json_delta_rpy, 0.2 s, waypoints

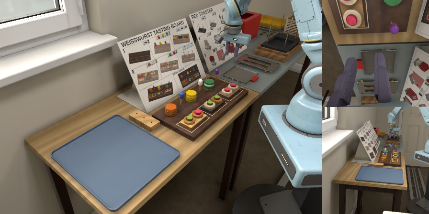R 263 -356 183, 1 1 -100, 84 -55 0, 27. Camera 586 703 647, -3 -82 -57, -100 3 0

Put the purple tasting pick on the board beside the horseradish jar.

{"arm": {"position": {"x": -7.8, "y": 7.2, "z": 8.0}, "rotation": {"roll": 0.2, "pitch": 0.2, "yaw": 0.0}}}
